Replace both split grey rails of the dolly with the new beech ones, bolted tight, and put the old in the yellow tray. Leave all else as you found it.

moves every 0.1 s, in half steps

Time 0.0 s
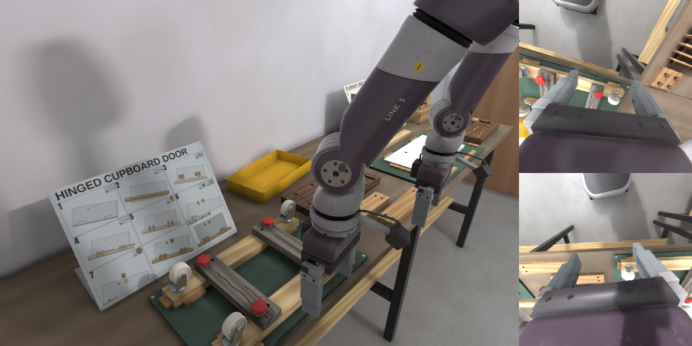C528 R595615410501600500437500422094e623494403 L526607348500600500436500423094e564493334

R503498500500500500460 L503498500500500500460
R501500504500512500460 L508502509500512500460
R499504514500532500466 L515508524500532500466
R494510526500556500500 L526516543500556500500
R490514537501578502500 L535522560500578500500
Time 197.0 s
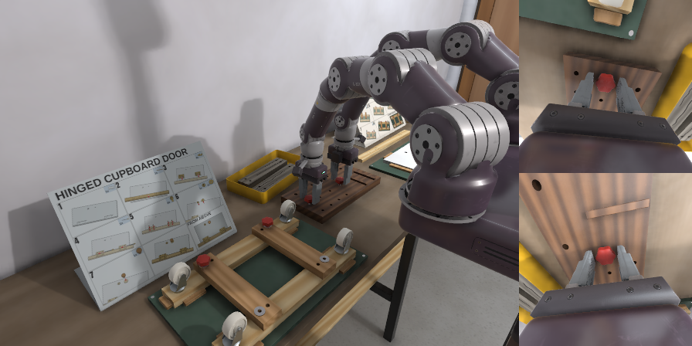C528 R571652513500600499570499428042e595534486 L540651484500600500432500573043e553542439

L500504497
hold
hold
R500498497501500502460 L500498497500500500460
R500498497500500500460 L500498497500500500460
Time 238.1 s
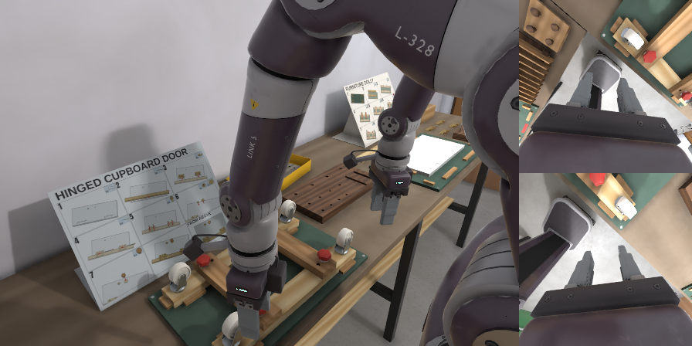C528 R570617410500600500490500600046e589496388 L497616341500600500532500595045e518496320

hold
hold
hold
hold
hold
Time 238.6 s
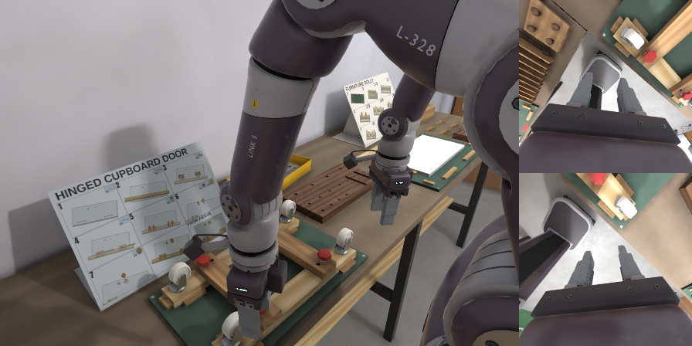C528 R570617410500600500491500600046e589496388 L497616341500600500532500595045e518495320

hold
hold
hold
hold
hold
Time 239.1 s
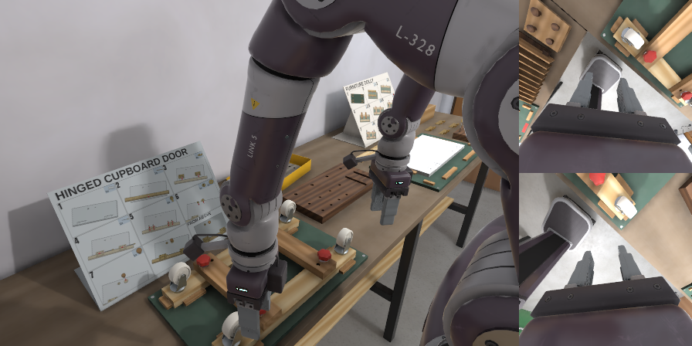C528 R570617410500600500491500600046e589496388 L497616341500600500532500595045e518495320

done
